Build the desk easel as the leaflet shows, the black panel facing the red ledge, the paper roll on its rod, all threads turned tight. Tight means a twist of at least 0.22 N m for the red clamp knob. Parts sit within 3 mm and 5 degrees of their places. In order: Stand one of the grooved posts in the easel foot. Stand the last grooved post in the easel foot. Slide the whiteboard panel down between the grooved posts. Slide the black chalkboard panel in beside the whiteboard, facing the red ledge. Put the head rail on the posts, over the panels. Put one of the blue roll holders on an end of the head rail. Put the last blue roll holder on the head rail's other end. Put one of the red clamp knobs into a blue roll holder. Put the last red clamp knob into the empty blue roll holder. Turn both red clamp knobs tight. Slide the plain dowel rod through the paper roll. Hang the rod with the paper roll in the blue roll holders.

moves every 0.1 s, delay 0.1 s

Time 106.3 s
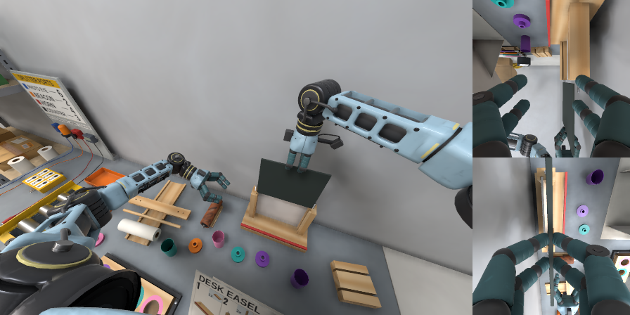C542 R547589338500600499463499407000t518492630i519507630m481508630r481492631e584539271 L486633347585542468536499593058t518537631i519463631m481463631r481537631e407589298 E522541

R501506498
R501506498
R501506498
R501507498
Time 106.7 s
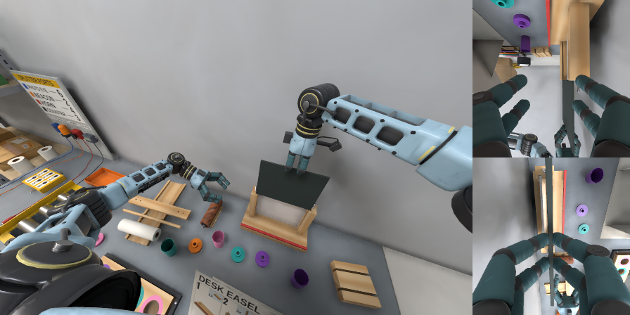C542 R547592338499600499462498407000t518492630i519507630m481508630r481492631e584540271 L486634347585542468536499593058t518537631i519463631m481463631r481537631e407589298 E522541

R500507498
R500507498
hold
hold
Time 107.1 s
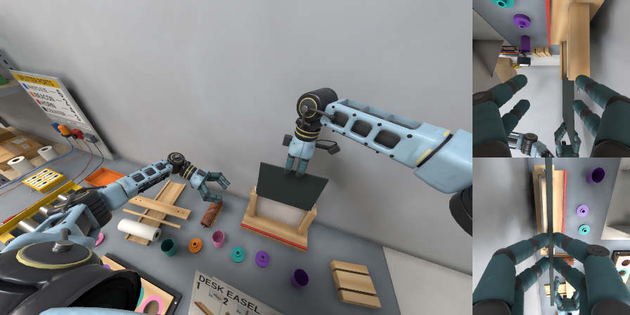C542 R547594338499600499462498407000t518492630i519507630m481508630r481492631e585541271 L486633347585542468536499593058t518537631i519463631m481463631r481537631e407589298 E522541

hold
hold
R501508498
R501517498
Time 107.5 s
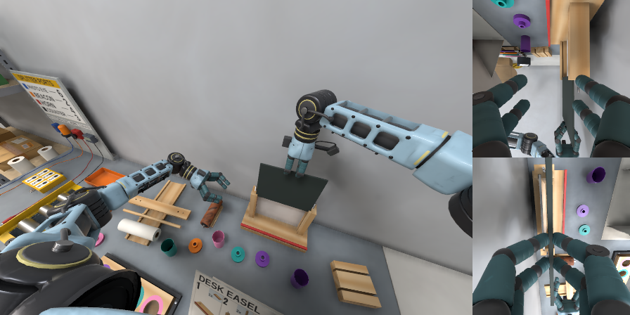C542 R547595338499600499463498407000t518492630i519507630m481508630r481492631e585541271 L486633347585542468536499593058t518537631i519463631m481463631r481537631e407589298 E522541

R501529498
R501536498
R501542498
R501543498
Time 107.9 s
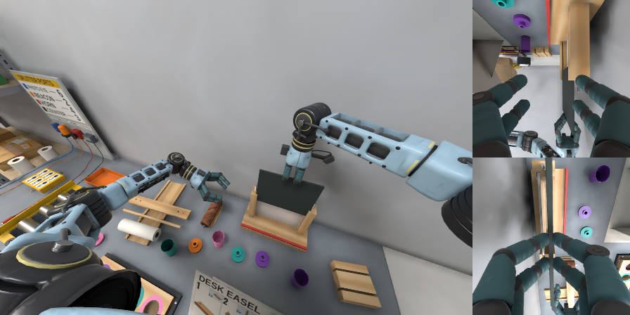C542 R547604338499600499462498407000t518492630i519507630m481508630r481492631e585545271 L486634347585542468536499593058t518537631i519463631m481463631r481537631e407589298 E522541

R501544498
R500544498501501500500
R500544499
R500544498t500521488m500465473r500536472
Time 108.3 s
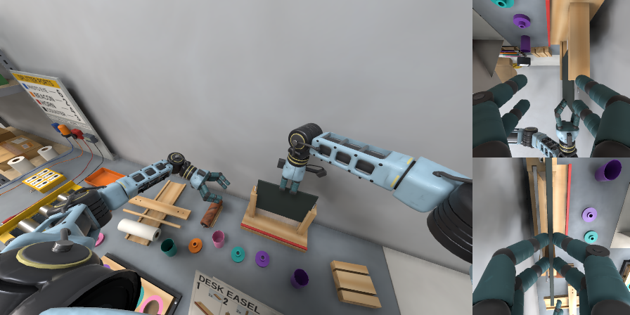C542 R547619338499600499462498407000t518492630i519507630m481508630r481492631e585551272 L486633347585542468536499593058t518537631i519463631m481463631r481537631e407589298 E522541

R501544498
R501543498
R501535499
R501525499
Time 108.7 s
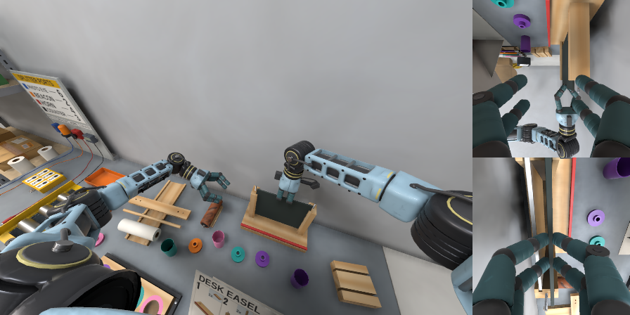C542 R547633338499600499462499408000t518492630i519507630m481508630r481492631e584559273 L485634347585542468536499593058t518537631i519463631m481463631r481537631e407589298 E522541

R501515498
R501509498
hold
hold
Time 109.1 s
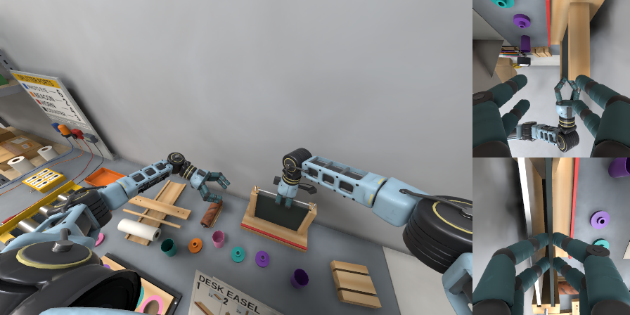C542 R547639338499600499462499408000t518492630i519507630m481508630r481492631e583562273 L486633347585542468536499593058t518537631i519463631m481463631r481537631e407589298 E522541

hold
R501500499t500516491i500472482m500472481r500529481
Rt500506497i500490495m500489495r500511495
R501500498500500500500t500499500i500501500m500501500r500499500
Rt500498500i500502500m500502500r500498500
Rt500499500
